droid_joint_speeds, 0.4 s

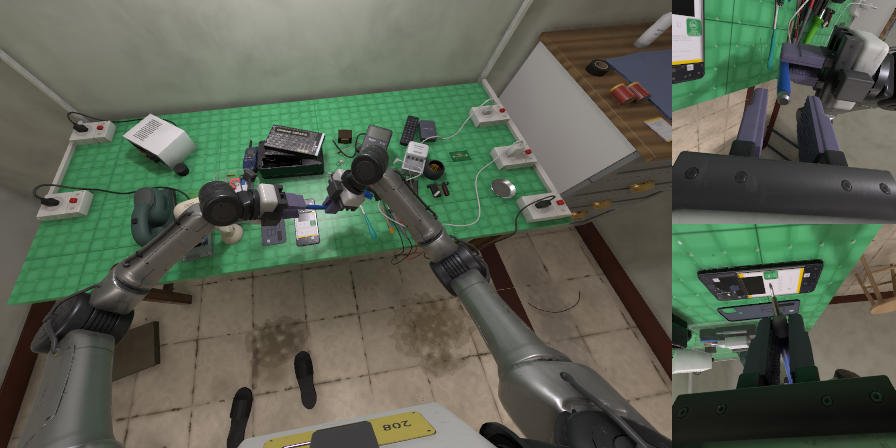R joints 39 15 -35 95 66 -97 130, 514 -40 111, -10 56 -83, -99 -17 1, 12. L joints 49 39 -58 110 84 -52 63, 498 50 167, 14 -81 -57, 10 -56 82, 30. Torso joints 261. Camera 218 -9 667, 40 -6 -92, -15 -99 0

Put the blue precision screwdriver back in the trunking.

[0.22, 0.02, -0.28, -0.29, 0.07, -0.11, -1.02, 0.89, 0.00, 0.02, 0.01, 0.01, 0.01, 0.00, 0.00, 0.68, 0.000]
